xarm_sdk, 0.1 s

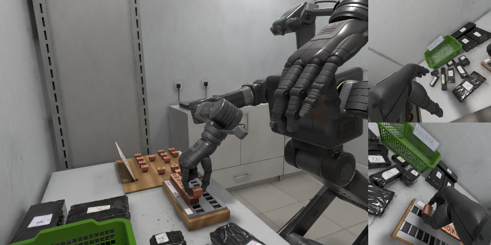R 560 106 93, 0 0 -100, 100 -2 0, 13, tips 15 27 124, 15 64 125, 7 45 62, -11 43 56, -22 42 51. L 497 398 336, 0 0 -100, -100 0 0, 96, tips 15 12 123, 21 -106 124, 4 -106 125, -13 -107 122, -28 -104 102. Base. Camera 808 664 415, -36 -91 -21, -92 38 -5
right.set_servo_cartesian([560.4, 106.0, 92.8, 179.8, 0.2, 88.6])
right.set_gripper_position(116)
right.move_thumb(15.1, 26.7, 124.0)
right.move_index(15.0, 64.5, 125.2)
right.move_middle(6.7, 45.2, 62.3)
right.move_ring(-10.5, 42.6, 56.0)
right.move_little(-22.0, 42.2, 50.5)
left.set_servo_cartesian([497.5, 398.3, 335.8, 179.9, 0.0, -90.0])
left.set_gripper_position(850)
left.move_thumb(15.1, 12.0, 123.1)
left.move_index(21.1, -105.7, 124.2)
left.move_middle(4.0, -106.2, 125.3)
left.move_ring(-12.5, -106.9, 121.6)
left.move_little(-28.1, -104.4, 102.2)
base.move(0.0, 0.0, 0.0)

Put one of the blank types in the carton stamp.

right.set_servo_cartesian([561.1, 103.6, 73.9, 179.9, 0.3, 89.1])
right.set_gripper_position(0)
right.move_thumb(16.1, 39.3, 120.5)
right.move_index(16.8, 52.6, 121.4)
right.move_middle(6.7, 44.8, 62.6)
right.move_ring(-10.3, 42.4, 56.2)
right.move_little(-21.4, 41.7, 51.3)
left.set_servo_cartesian([497.4, 398.4, 335.7, 179.9, 0.0, -90.0])
base.move(-0.1, -0.1, 0.0)
